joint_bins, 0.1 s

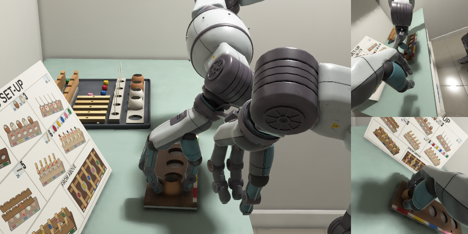R joints 81 14 -97 91 35 -86 103, 687 110 40, -1 -1 -100, 95 -32 0, 36, tips 22 28 153, 34 85 155, 9 85 155. L joints 48 54 -32 92 94 -82 -60, 638 349 142, 0 0 -100, -15 99 0, 20, tips 21 -38 153, 30 -78 155, 6 -78 154. Torso joints 554. Base. Camera 923 974 559, -25 -89 -38, -96 26 2

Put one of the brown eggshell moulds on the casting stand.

128 128 128 128 128 128 128 46 129 126 129 128 129 128 128 129 129 128 128 128 128 128 128 128 43 128 128 128 128 128 128 128 128 128 128 128 128 128
